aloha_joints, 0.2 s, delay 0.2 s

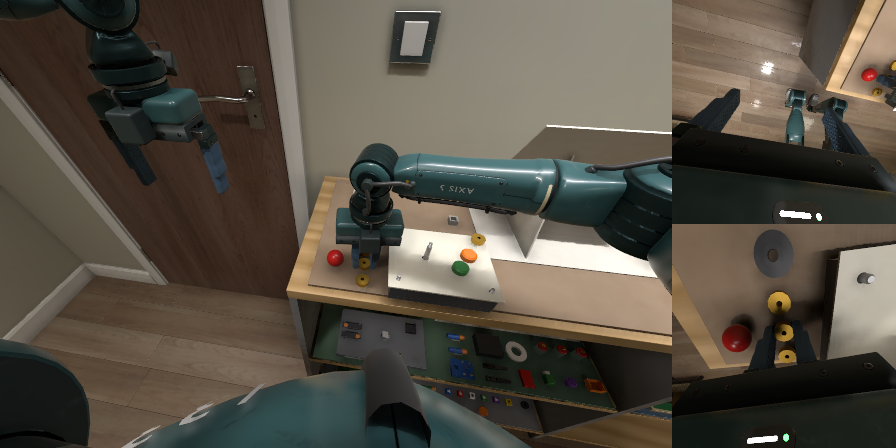R joints 88 13 -96 90 -92 84 -109, 437 9 24, -1 0 -100, 12 -99 0, 23. L joints -23 131 33 111 126 -80 38, 394 288 217, 0 0 -100, 0 -100 0, 110. Torso joints 305. Base. Camera 110 13 437, 71 12 -69, 16 -99 0
[-0.408, 2.278, 0.571, 1.942, 2.191, -1.394, 0.658, 1.00, 1.532, 0.221, -1.674, 1.578, -1.603, 1.464, -1.898, 0.21, 0.305, 0.000, 0.000, 0.000]

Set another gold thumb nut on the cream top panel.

[-0.407, 2.278, 0.571, 1.942, 2.191, -1.394, 0.658, 1.00, 1.617, 0.237, -1.606, 1.605, -1.522, 1.548, -1.901, 0.17, 0.305, 0.000, 0.000, 0.000]
